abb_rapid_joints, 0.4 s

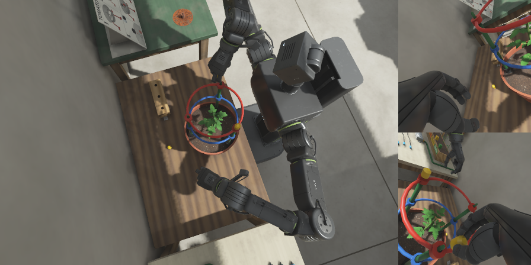R joints 158 51 -98 123 128 -75 37, 303 -97 517, 1 -1 -100, 78 63 0, 13, tips 13 27 104, 20 51 105, 6 54 105, -8 36 47, -18 35 43. L joints 136 67 -108 109 120 -70 -7, 451 231 422, 0 -1 -100, -64 77 0, 32, tips 13 -17 104, 20 -62 106, 5 -61 105, -8 -34 56, -18 -33 50. Torso joints 561. Base. Camera 491 260 1267, -7 -23 -97, -96 30 -1
T_ROB_R: MoveAbsJ [158.2,51.3,-98.3,122.7,128.0,-74.7,37.2], vmax, fine, tool0;
T_ROB_R: g_MoveTo 13.2;
T_ROB_R: Set_thumb [13.0,26.7,104.2];
T_ROB_R: Set_index [19.9,50.9,104.6];
T_ROB_R: Set_middle [5.6,54.0,104.6];
T_ROB_R: Set_ring [-8.2,35.5,47.3];
T_ROB_R: Set_little [-18.3,34.7,43.0];
T_ROB_L: MoveAbsJ [136.1,66.8,-108.3,108.7,119.6,-70.4,-7.1], vmax, fine, tool0;
T_ROB_L: g_MoveTo 31.8;
T_ROB_L: Set_thumb [12.7,-17.2,104.3];
T_ROB_L: Set_index [20.3,-61.8,105.6];
T_ROB_L: Set_middle [5.2,-61.4,105.2];
T_ROB_L: Set_ring [-8.4,-33.6,55.7];
T_ROB_L: Set_little [-18.0,-33.0,50.0];
Set_torso [560.8];
Set_base [0.0,0.0,0.0];

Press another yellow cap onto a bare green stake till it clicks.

T_ROB_R: MoveAbsJ [158.2,51.4,-97.4,124.3,128.9,-74.1,38.5], vmax, fine, tool0;
T_ROB_R: g_MoveTo 0.0;
T_ROB_R: Set_thumb [14.4,43.2,98.7];
T_ROB_R: Set_index [18.8,43.1,102.5];
T_ROB_R: Set_middle [5.0,46.0,101.5];
T_ROB_R: Set_ring [-8.3,35.3,47.6];
T_ROB_R: Set_little [-18.0,34.8,43.0];
T_ROB_L: MoveAbsJ [136.2,66.8,-108.2,108.8,119.5,-70.5,-7.1], vmax, fine, tool0;
T_ROB_L: Set_thumb [12.6,-17.2,104.3];
T_ROB_L: Set_middle [4.5,-61.8,105.1];
T_ROB_L: Set_ring [-8.5,-33.4,55.1];
T_ROB_L: Set_little [-17.4,-33.5,49.3];
Set_base [-0.1,0.0,0.0];
